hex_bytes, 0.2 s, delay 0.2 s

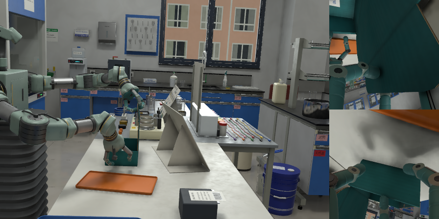R -177 481 1443, 21 78 58, -93 -3 37, 74, tips 0 -45 147, 39 22 147, -39 23 146. L -107 285 1606, 53 66 -54, 65 9 76, 5, tips 0 8 132, 13 -9 132, -8 -2 134. Base. Camera 1389, 1 17 98, 100 -5 0

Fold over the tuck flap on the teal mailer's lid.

80080080080080080096280080080080080080080080080082D7D07DA71A68E92DF5E8007E57E67D58187D783081E7CC800800800
